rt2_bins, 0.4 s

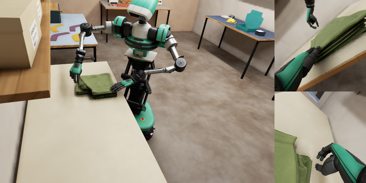R 605 -298 919, 7 -8 -99, 96 28 5, 15, tips 15 32 125, 24 62 125, 6 62 125, -10 40 66, -22 39 59. L 442 8 814, 20 -18 -96, -67 70 -27, 30, tips 55 -104 74, 27 -143 97, 4 -153 102, -18 -145 97, -40 -122 85. Base. Camera 1709 512 1748, -80 -23 -56, -34 94 9

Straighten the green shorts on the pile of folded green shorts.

0 121 131 125 127 130 130 205 128 126 128 128 130 128 128 130 128 128 128 128 128 128 128 128 128 128 128 128 128 216 128 128 128 128 128 128 128 128 128 128 128 128 128 128 128 128 128 128
